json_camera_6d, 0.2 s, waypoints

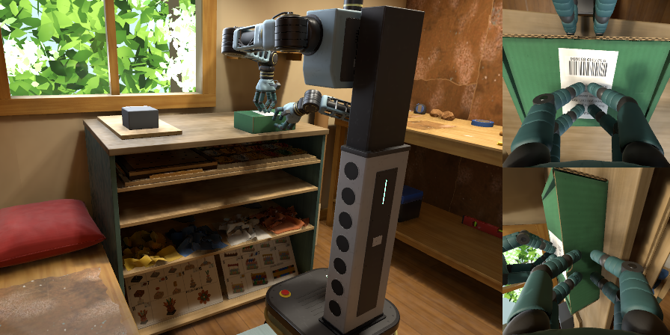R 119 -197 1607, -50 25 83, 24 96 -14, 11, tips 19 -14 131, 19 14 131, -19 13 131, -19 -14 131. L 60 -259 1677, -5 95 32, -82 14 -55, 2, tips 18 9 131, 19 -10 131, -19 -10 131, -19 10 131. Base. Camera 1180, 4 -96 -29
{"right": {"position": [0.119, -0.197, 1.607], "rotation": [0.828, -0.133, 0.545, 0.245, 0.960, -0.137], "gripper": 0.011, "thumb": [0.019, -0.014, 0.131], "index": [0.019, 0.014, 0.131], "middle": [-0.019, 0.013, 0.131], "ring": [-0.019, -0.014, 0.131]}, "left": {"position": [0.060, -0.259, 1.677], "rotation": [0.563, 0.295, -0.772, -0.825, 0.139, -0.548], "gripper": 0.002, "thumb": [0.018, 0.009, 0.131], "index": [0.019, -0.010, 0.131], "middle": [-0.019, -0.010, 0.131], "ring": [-0.019, 0.010, 0.131]}, "base": [0.000, 0.000, 0.000]}

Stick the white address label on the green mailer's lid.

{"right": {"position": [0.119, -0.196, 1.607], "rotation": [0.827, -0.133, 0.546, 0.252, 0.956, -0.149], "gripper": 0.011, "thumb": [0.019, -0.013, 0.131], "index": [0.019, 0.014, 0.131], "middle": [-0.019, 0.014, 0.131], "ring": [-0.019, -0.014, 0.131]}, "left": {"position": [0.069, -0.250, 1.664], "rotation": [0.562, 0.290, -0.775, -0.825, 0.134, -0.548], "gripper": 0.007, "thumb": [0.019, 0.012, 0.132], "index": [0.019, -0.012, 0.132], "middle": [-0.019, -0.010, 0.131], "ring": [-0.019, 0.012, 0.132]}, "base": [0.000, 0.000, 0.000]}
